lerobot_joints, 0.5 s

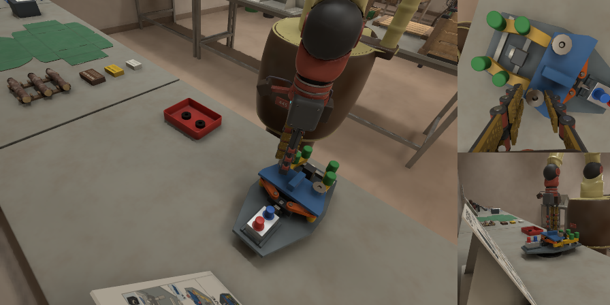R joints -18 13 43 98 1 26 -96, 489 149 119, 0 0 -100, 92 39 0, 35. Torso joints 273. Base. Camera 888 255 504, -60 -39 -70, -61 79 8
{"j1.pos": -17.8, "j2.pos": 13.1, "j3.pos": 42.9, "j4.pos": 98.0, "j5.pos": 0.7, "j6.pos": 25.6, "j7.pos": -95.5, "grip.pos": 27, "t1.pos": 273.3, "forward.pos": 0.0, "left.pos": 0.0, "turn_left.pos": 0.0}

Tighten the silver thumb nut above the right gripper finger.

{"j1.pos": -17.8, "j2.pos": 13.3, "j3.pos": 43.0, "j4.pos": 97.8, "j5.pos": 0.7, "j6.pos": 25.8, "j7.pos": -118.0, "grip.pos": 27, "t1.pos": 273.3, "forward.pos": 0.1, "left.pos": -0.1, "turn_left.pos": 0.0}
